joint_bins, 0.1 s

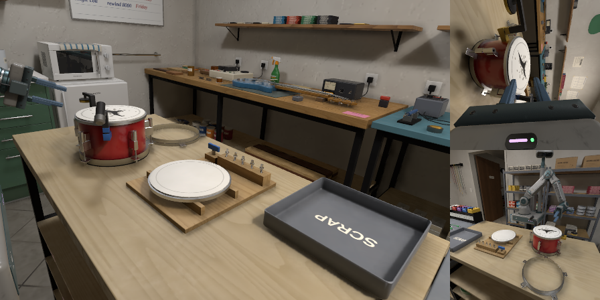R joints -100 39 -25 113 109 -60 54, 345 426 199, 93 -15 -34, 34 -4 94, 36. Torso joints 572. Base. Camera 198 -491 381, 60 70 -37, 77 -63 6

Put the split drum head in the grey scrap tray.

129 133 129 129 126 131 134 63 128 128 128 128
